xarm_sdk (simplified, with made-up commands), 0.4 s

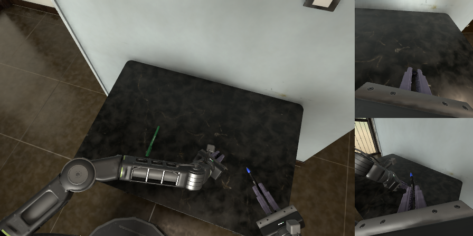R 496 -436 219, 72 50 -47, 66 -71 26, 9. L 622 -293 35, 61 -24 -76, -37 -93 0, 13. Camera 297 -273 1010, 40 18 -90, 33 -94 -4
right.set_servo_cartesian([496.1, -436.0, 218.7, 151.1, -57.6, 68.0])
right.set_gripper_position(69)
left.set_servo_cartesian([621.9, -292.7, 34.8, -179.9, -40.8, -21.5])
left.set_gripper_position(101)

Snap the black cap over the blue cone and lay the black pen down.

right.set_servo_cartesian([496.1, -435.9, 219.2, 151.1, -57.7, 68.2])
right.set_gripper_position(0)
left.set_servo_cartesian([618.8, -297.1, 78.7, -188.6, -36.4, -14.5])
left.set_gripper_position(3)
